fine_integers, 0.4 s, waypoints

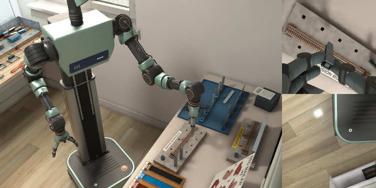R 99 -241 670, 0 0 -100, -1 100 0, 126, tips 0 -75 146, 12 74 147, -12 74 147. L 593 317 940, -1 2 -100, 75 -66 -2, 8, tips 0 9 144, 12 -12 145, -12 -19 147. Base. Camera 1432 -544 2139, -64 42 -64, 57 82 -4
9903,-24064,66986,139,-31373,48,12610,0,-7490,14558,1152,7364,14674,-1152,7364,14674,59275,31654,94045,-28449,-12897,45,795,0,930,14443,1152,-1221,14512,-1152,-1928,14668,0,0,0

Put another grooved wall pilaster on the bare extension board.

9897,-24109,66970,139,-31374,31,12610,0,-7487,14560,1151,7360,14675,-1152,7360,14675,62974,24851,92151,-28543,-12631,20,0,0,468,14245,1151,-501,14252,-1152,-1898,14641,-5,14,-1
